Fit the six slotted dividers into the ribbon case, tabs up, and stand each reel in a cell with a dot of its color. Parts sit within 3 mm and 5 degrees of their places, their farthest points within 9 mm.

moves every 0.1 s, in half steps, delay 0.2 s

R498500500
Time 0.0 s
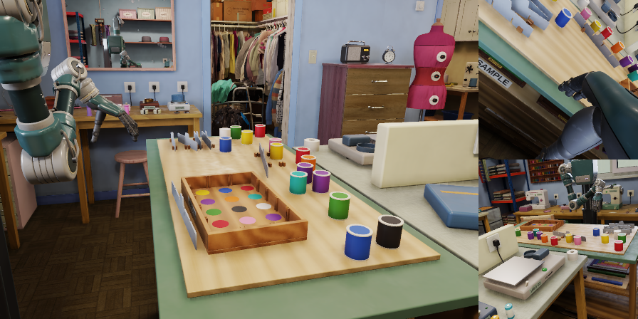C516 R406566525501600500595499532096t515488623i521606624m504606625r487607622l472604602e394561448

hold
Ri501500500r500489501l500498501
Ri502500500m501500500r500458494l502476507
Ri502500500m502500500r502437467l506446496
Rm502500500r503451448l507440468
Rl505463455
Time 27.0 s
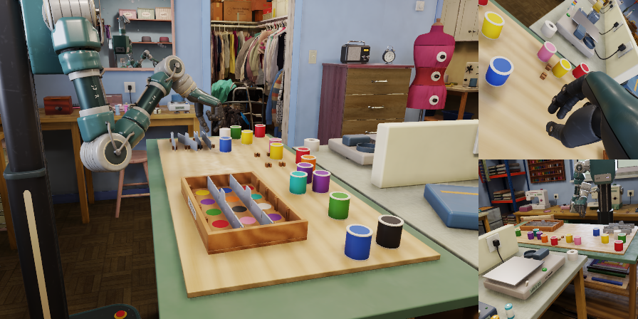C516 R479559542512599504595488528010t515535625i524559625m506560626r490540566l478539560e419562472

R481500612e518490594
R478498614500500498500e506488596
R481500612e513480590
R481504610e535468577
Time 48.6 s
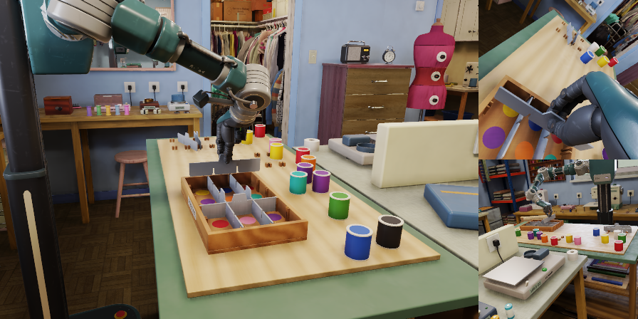C516 R494561462496599513471487595000t515539624i524553625m506552625r490542556l478542551e440482405

hold
hold
R497498504
Rt500509497i498495498r500501500
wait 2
R495514503498498500500
R495528503496494499500
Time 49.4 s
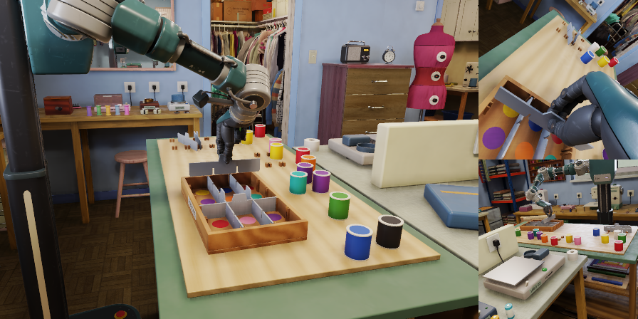C516 R493561463496599513471487595000t515539624i523553625m506552625r490543556l478542551e440482405

R495526503
R497516504
R498510502
R498512500
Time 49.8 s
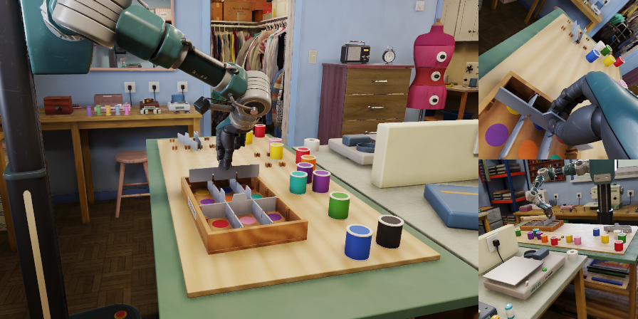C516 R493565463495599511468488594000t515539624i523553625m506552625r490543556l478542551e441484406

R498514500
R498516502
hold
hold
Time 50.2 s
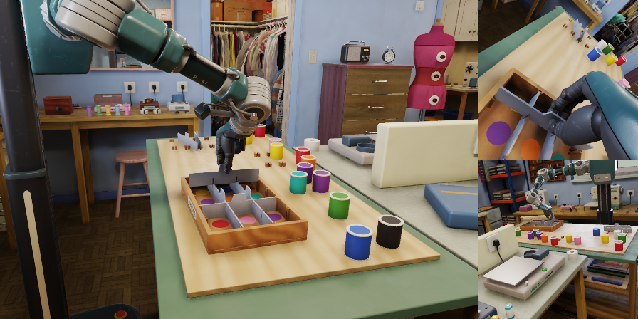C516 R493568463495599511468488594000t515539624i523553625m506552625r490543556l478542551e442485407

R496504501
hold
R496504501t500511496i499495497
R498514502t500513495i499494497m500494497
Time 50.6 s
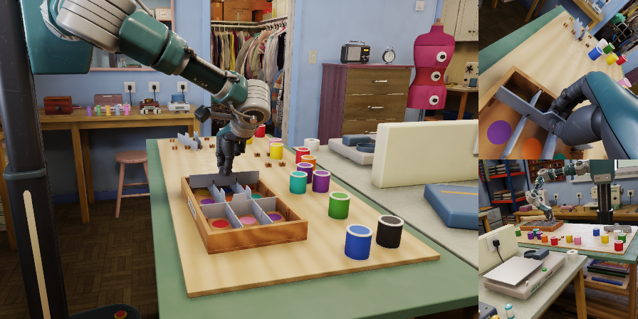C516 R493569463495599511468488594000t515539624i523553625m506552625r490543556l478542551e442486407

R498526502500500498500
R496530501
R494528499t501513496m499493497
R494526501
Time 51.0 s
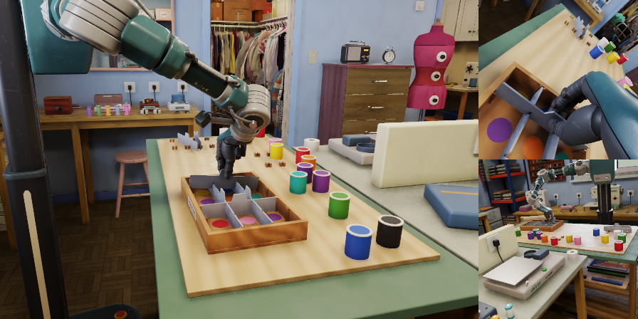C516 R494572463496599511468488594000t514540623i523553625m507552625r490543556l478542551e443487407

R496522501
hold
R496510501
hold
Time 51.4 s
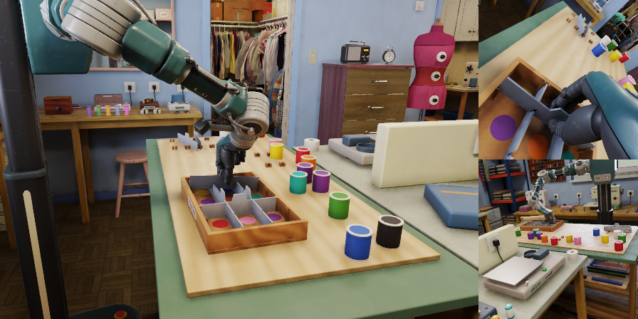C516 R494575463497599511468488594000t513540624i523553625m506552625r490543556l478542551e444488408

hold
R496504501t501506498i500497499m500496498
R496494501t500501500i500499500m500499500
R494472501t500499500i500501500m500501500
R492450501t500499500i500502500m500502500
R494444501502498500500t500499499i500502499m500502499
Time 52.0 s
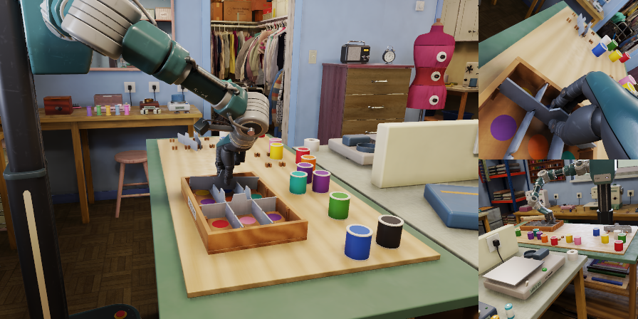C516 R494575463496599511468488594000t513539624i523554625m506553625r490543556l478542551e444488408

R496458501504498501500t500498500i500503500m500503500
R498480500t501495500i500504500m500506500r500499502l501498502
Rt501496500i500504500r500498506l500499503
R498498502t501498500i500503500r500499505l501498506
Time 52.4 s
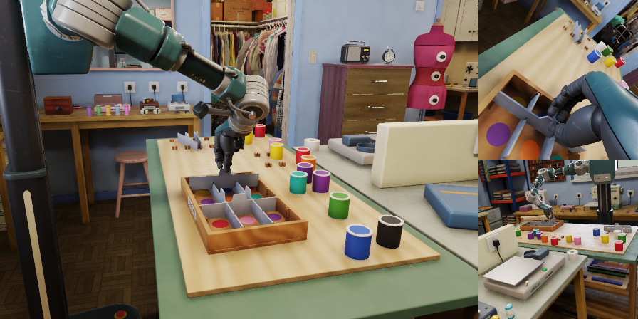C516 R493566463496599512467487594004t513537624i523556624m506555625r490543556l478542551e441484406

Ri500502501r500499503l500499504
Rt501502501i500500501m500497500r500499505l501499505
Rt501504500i500497500m500495500
R498500502500502500500t501505500i500495500m500495500
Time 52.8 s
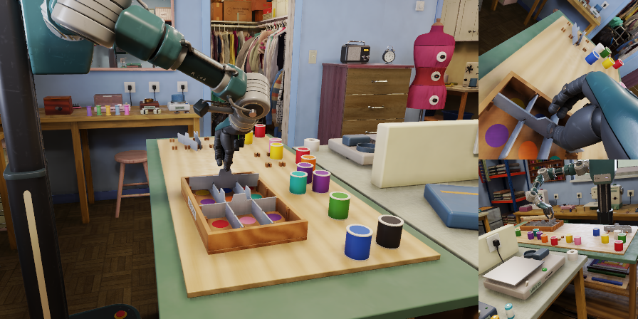C516 R493565463496599513467487594012t514533624i523560625m506561625r490541562l479540556e441484406

Rt500505500i500495500m500495500
Rt500504500i500495500m500495500
Rt500504500i500495500m500496500
R498500502t500503499i500498499m500498499
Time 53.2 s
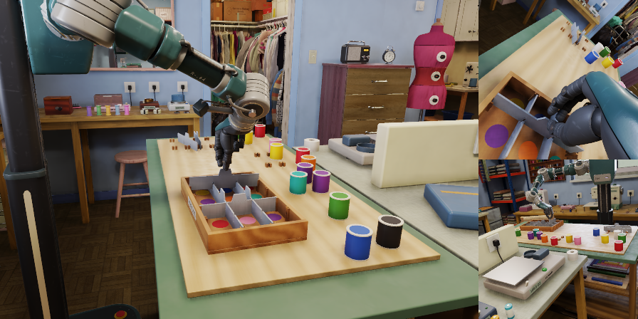C516 R493565463496599513468487594003t515538624i523556626m506555625r490540566l479539559e441484406

R498504502t501516494i498492497m499492496r500500498l500500499
R498508502t503529486i497486494m498486492r500500497l500500497
R496512501t504531483i496484493m498485491r500500497
R496518499t503526487i496487494m498487493r500500497l501500497
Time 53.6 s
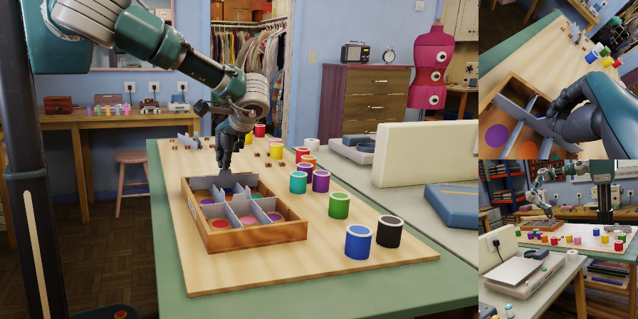C516 R493566463496599513468487594000t515543624i523552625m506551625r490540565l479539559e441484406

R494522499t503526486r500500497
R494526499t504527486m497486492r500500497l500500498
R496526501t505527485i498485493r500500497l500500498
R498524502t505528484i498484492m498485491r500501498l500501498
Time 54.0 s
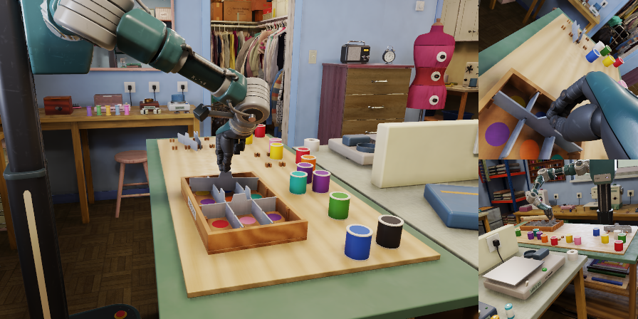C516 R493568463496599513468486594000t515546623i522551625m507550625r490540561l479539556e442485407

R500514502t505529484i500483492l500501498
Rt505530483i498482491m498484490r500501499
Rt505531482i495486493r499501499l500501499
Rt506532481i496485492m498483490r499501498l500501499
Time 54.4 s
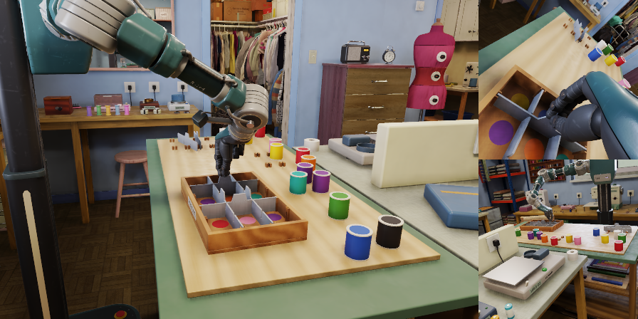C516 R493571463496599513468486594000t515546623i524549624m506550625r490541559l479540553e442486407

R500512502t506531481m499483490
R500506502t504522488i499491495m499490493r500500501l500500501
R500500502t502502498i501502499m500502498r501498503l501499504
Rt501487502i502511501m502510501r500499506l501498506
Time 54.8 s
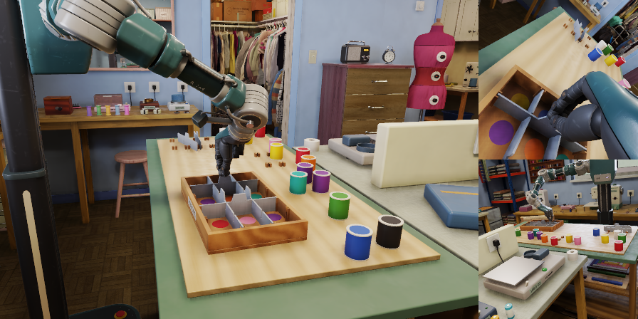C516 R493571463496599513468486594000t514546623i521551625m506550624r490542557l478541552e442486407

R499498504t501485502m503511501
Rt500486503m501508502r500500503l500499504
Rt500492501r500500502l500500502
Rt500498501i500501500r500500502
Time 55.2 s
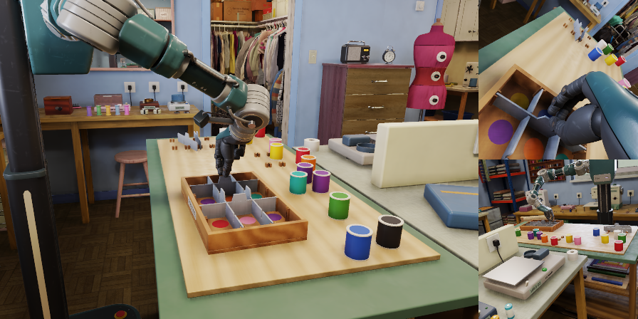C516 R493571463496599513468486594006t515538623i524559625m506559625r490540562l479540557e442486407

Rr500500502l500500501
hold
R498498500r500500501
hold
hold
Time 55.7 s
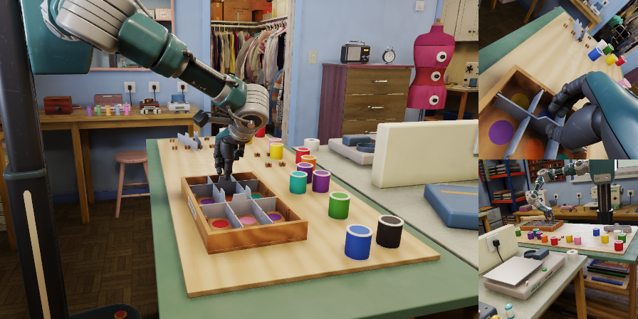C516 R493571463496599513468487594015t515531625i524562625m506562625r490540565l478539560e442486407

hold
R494474509500506500500
R492452521500512500500
R485446552500522500500
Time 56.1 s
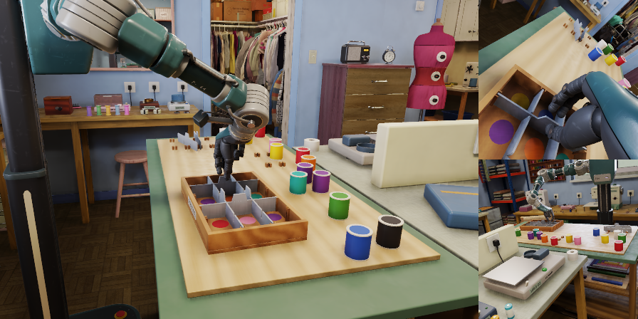C516 R493571463496599513469487594015t515532625i524562625m506562625r490540566l478539560e442486407

R477458583500532500500
R474474603498536500500
R473486609498536500500
R473496609500536500500
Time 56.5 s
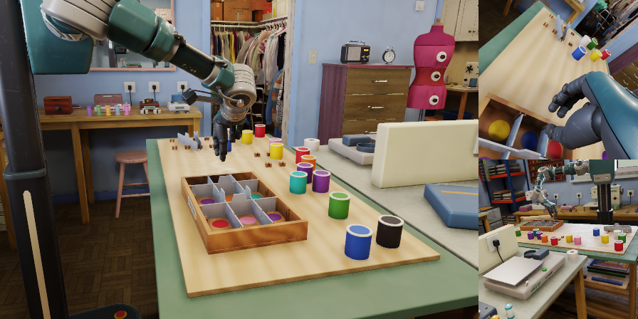C516 R490561475498599513486487598015t515532625i524562625m506562625r490540566l478539560e438481405

R473498607500538500500
R474498601500534500500
R476498591500530500500
R477500585500530500500
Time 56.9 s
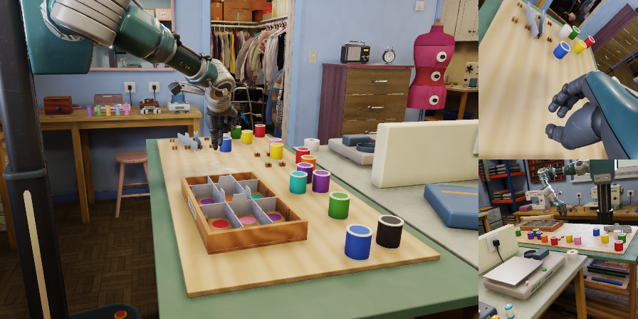C516 R485560497501599512512488599015t515532625i524562625m506562625r490540566l478539560e441484406

R477500587500530500500
R476498589500530500500
R477500596500532498500
R476500603500536498500
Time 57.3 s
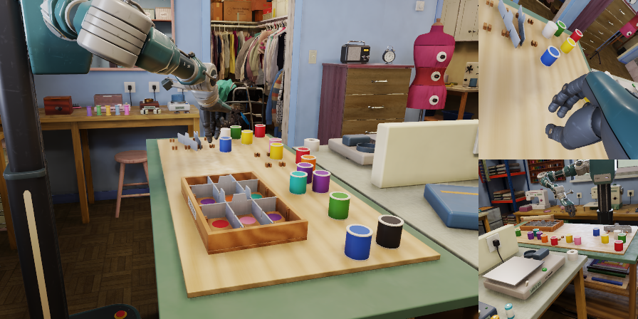C516 R481560516503599512531487594015t515532625i524562625m506562625r490540566l478539560e448492411

R475498611500538498500
R475498611500540498500
R475498611498538498500
R475498609498538498500
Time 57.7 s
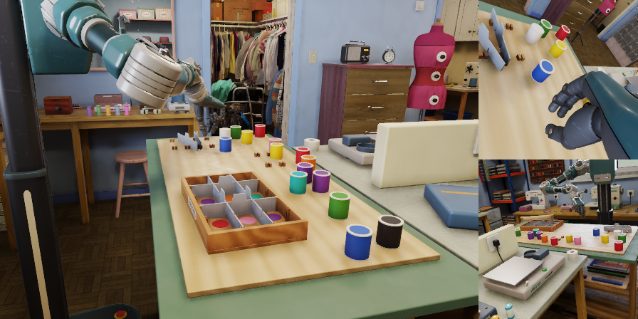C516 R477560537507599511554487583015t515532625i524562625m506562625r490540566l478539560e457512426

R473498609498538500500e518576651
R471500609500536500500
R473500611500536498500
R473500611498536498500
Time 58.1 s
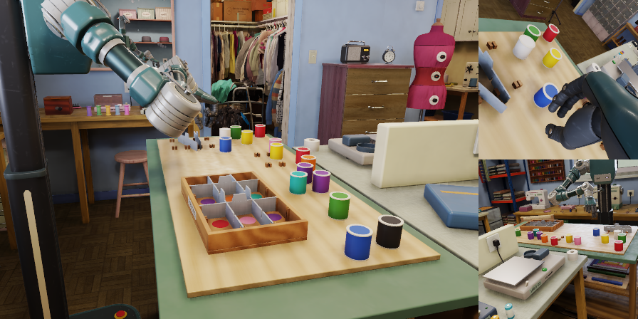C516 R472560560509599509575487565015t515532625i524562625m506562625r490540566l478539560e463532456

R471500611498536498500e475522654
R471506607500536498500e469510645
R475514597500534498500e462506623
R478522581500528500500e458502600
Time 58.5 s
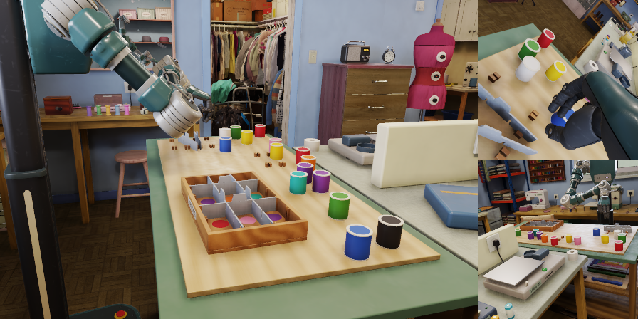C516 R467560583512599506589487544015t515532625i524562625m506562625r490540566l478539560e460540488

R485526554500520500500e466500565
R491528527500514500500e486496534
R497518508e500496512
R500506502e504496503
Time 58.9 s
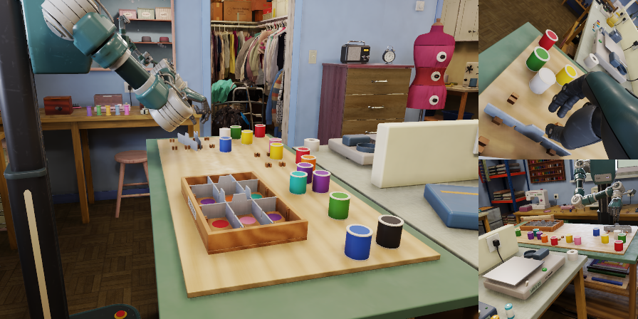C516 R464565598512599503596487526015t515532625i524562625m506562625r490540566l478539560e452541510

R498500500
hold
R496502499
R494512497
R491522494
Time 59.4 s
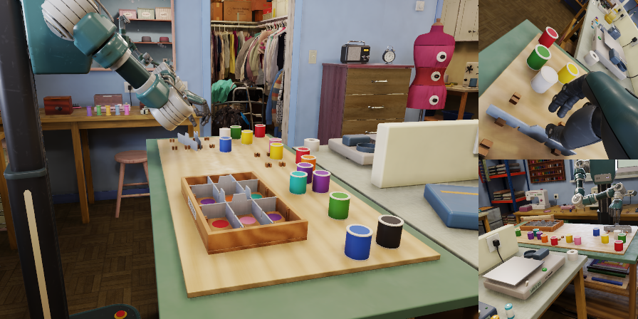C516 R464567598513599503596487525015t515532625i524562625m506562625r490540566l478539560e452540511

R491526492500502498500
R493522495
R496526497500500500500
R498530500
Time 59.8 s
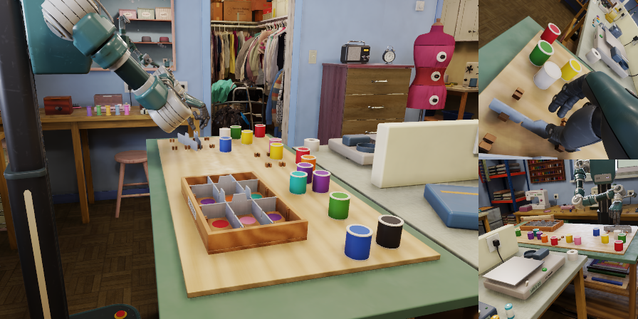C516 R463570597513599503596487524015t515532625i524562625m506562625r490540566l478539560e451542510

R498526500
R496514499
hold
hold
